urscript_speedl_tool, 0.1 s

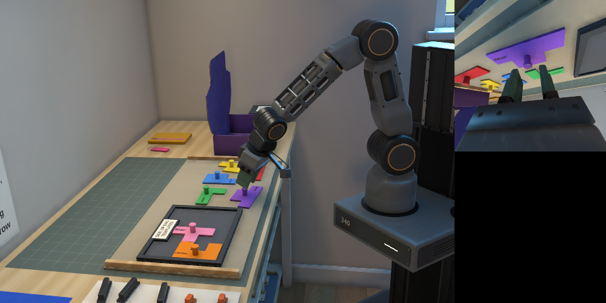R 22 563 1281, -37 91 20, -48 0 -88, 33. Base. Camera 1451, -2 35 94, 100 6 0

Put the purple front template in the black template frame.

speedl(in_tool([0.000, 0.000, 0.000, 0.04, 0.02, 0.06]), a=5)
rq_move(166)
set_base([0.000, 0.000, 0.00])
